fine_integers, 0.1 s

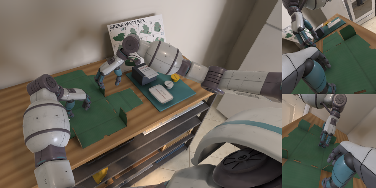R 741 80 953, 2 1 -100, 24 97 1, 56, tips 21 18 153, 30 95 154, 5 95 154. L 700 277 895, 5 1 -100, -18 98 0, 56, tips 21 -20 153, 30 -96 154, 6 -96 154. Base. Camera 64 425 1650, 54 -46 -71, -57 -82 9
74149,7994,95265,3707,30966,143,5597,2124,1848,15292,2982,9468,15450,544,9502,15448,70029,27659,89547,-2855,30785,71,5558,2129,-1989,15306,2968,-9609,15444,600,-9565,15431,0,0,0

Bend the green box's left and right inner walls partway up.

73173,5854,95367,7556,30118,426,5655,2124,1948,15292,2969,9582,15445,547,9618,15443,70057,27460,88147,-2586,30808,64,5583,2115,-2019,15298,2967,-9596,15377,598,-9581,15436,-5,1,1
